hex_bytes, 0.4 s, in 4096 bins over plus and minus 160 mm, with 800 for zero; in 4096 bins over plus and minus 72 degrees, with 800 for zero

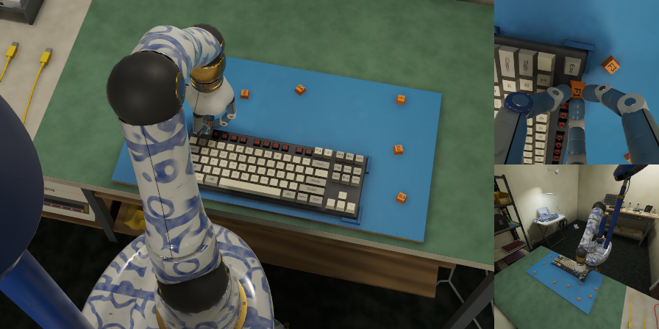R -103 1215 725, 0 100 0, 54 0 84, 8, tips 0 -15 147, 13 8 147, -5 3 145. Base. Camera 2132, -3 89 46, 100 3 0

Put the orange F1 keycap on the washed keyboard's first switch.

7337BA7B97FC805889FFF800800800800800800800800800800800800
